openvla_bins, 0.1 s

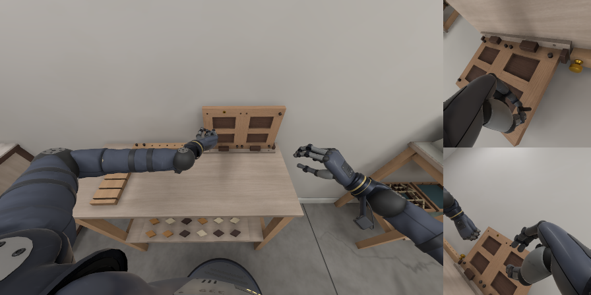R 258 42 489, -62 -11 78, -36 -85 -40, 32, tips 15 24 124, 24 70 125, 6 70 126, -10 40 66, -22 39 60. L -74 -74 658, -16 -75 65, -83 -24 -50, 2, tips 15 -34 124, 16 -58 126, 6 -44 67, -10 -42 59, -22 -41 54. Base. Head 12 47. Camera 617, 0 -68 -73

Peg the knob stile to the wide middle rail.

128 128 128 128 128 128 84 128 128 128 128 128 128 128 128 128 128 128 128 128 128 128 149 125 123 136 128 149 0 129 127 128 128 129 128 128 128 128 128 128 128 128 128 127 128 128 128 128 128
